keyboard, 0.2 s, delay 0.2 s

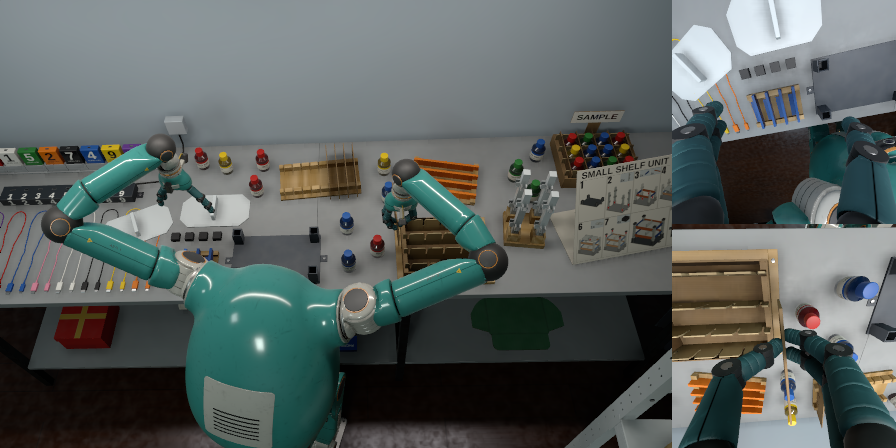R 105 1384 952, -6 100 4, -100 -6 -2, 0, tips 0 -8 145, 12 7 146, -12 7 146. L -492 1303 983, 0 100 0, 96 0 -26, 126, tips 0 75 145, 12 -74 147, -12 -74 147. Base. Camera 1551, -4 82 57, 100 5 0

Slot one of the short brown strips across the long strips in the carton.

R> d30 f4 s33
